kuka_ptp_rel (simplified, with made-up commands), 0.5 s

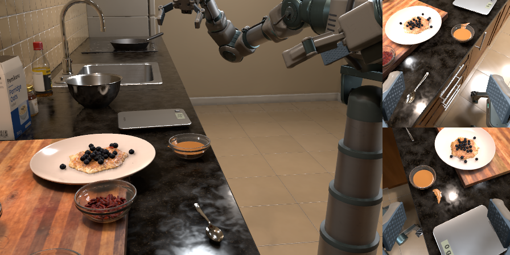R joints -7 62 52 127 -74 91 -19, 349 -389 309, 57 53 -63, 72 -69 7, 96. L joints 41 46 -10 121 -78 84 -27, 425 157 295, 19 -84 -51, -98 -18 -8, 96. Torso joints 428. Base. Camera 901 592 401, -49 -81 -33, -86 52 0

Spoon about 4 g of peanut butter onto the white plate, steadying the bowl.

R: PTP_REL {A1 -0.10, A2 -0.39, A3 0.35, A4 -0.33, A5 0.06, A6 0.40, A7 -0.50}
L: PTP_REL {A1 0.43, A2 -0.19, A3 -0.40, A4 0.25, A5 -0.31, A6 -0.04, A7 0.52}
SET_base({forward 29.8, left 37.3, turn_left -14.78})
